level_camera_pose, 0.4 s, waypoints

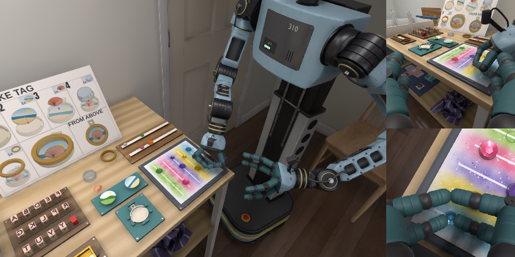R 76 661 531, -18 82 -55, -95 0 31, 0, tips 19 -7 108, 19 7 108, -19 11 109, -19 -11 109. L 189 576 445, -99 7 10, 10 2 99, 112, tips 19 66 131, 19 -66 131, -19 -66 131, -19 66 131. Base. Camera 1500, 3 66 75, 100 -4 0
R519665383482582445405500531000t500500500i500500500m500500500r500500500 L547644361401507510510502599112t500500500i500500500m500500500r500500500 B500500500

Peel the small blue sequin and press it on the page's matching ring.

R519666383t500499500i500501500m500498498r500502499
